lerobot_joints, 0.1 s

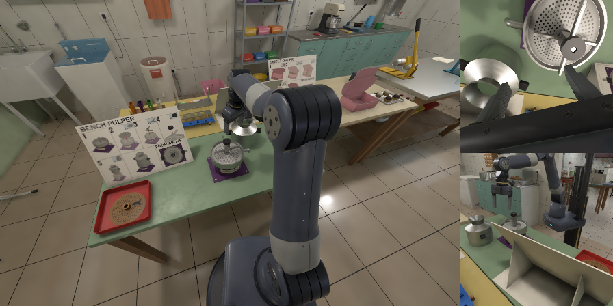R joints -17 35 62 2 74 148, 582 167 225, 13 8 -99, -75 66 -4, 83. Torso joints 431. Camera 19 158 675, 66 3 -75, 5 -100 0
{"j1.pos": -16.8, "j2.pos": 35.3, "j3.pos": 62.3, "j4.pos": 2.4, "j5.pos": 74.1, "j6.pos": 147.6, "grip.pos": 75, "t1.pos": 431.4}

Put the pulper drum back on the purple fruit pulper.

{"j1.pos": -13.3, "j2.pos": 37.9, "j3.pos": 58.9, "j4.pos": 4.1, "j5.pos": 70.8, "j6.pos": 150.3, "grip.pos": 88, "t1.pos": 431.4}
